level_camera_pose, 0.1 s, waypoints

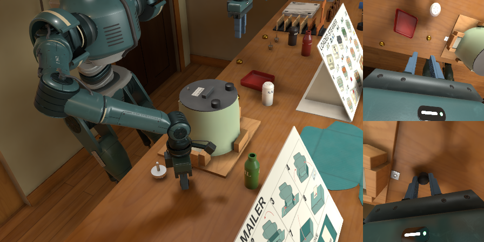R -66 747 704, 0 100 1, 11 1 -99, 26. L 164 505 1183, 0 100 1, -50 1 -86, 30. Base. Camera 761, -6 60 80, 100 10 0
R484687426500600501511501401026 L541626546500600501450501414030 B500500500

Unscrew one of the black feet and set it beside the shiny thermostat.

R484690426500600500508500400000 L541627546500600500450500414030
